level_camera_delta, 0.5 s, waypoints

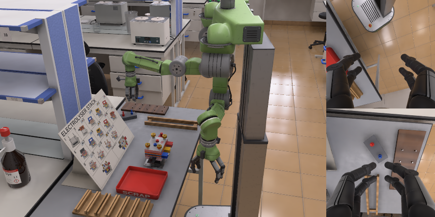R -218 941 1887, 0 100 0, 19 0 98, 18, tips 18 -17 146, 18 17 147, -18 17 147, -18 -18 146. L 154 945 1162, 0 100 0, 79 0 -62, 93, tips 18 54 147, 18 -54 147, -18 -55 146, -18 55 147. Base. Camera 1076, -2 48 88, 100 4 0

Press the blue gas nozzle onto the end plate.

R502531498500500500501i500501500m500500500r500500500 L500500500500500500501t500500500i500499500m500499500r500501500 B500500500
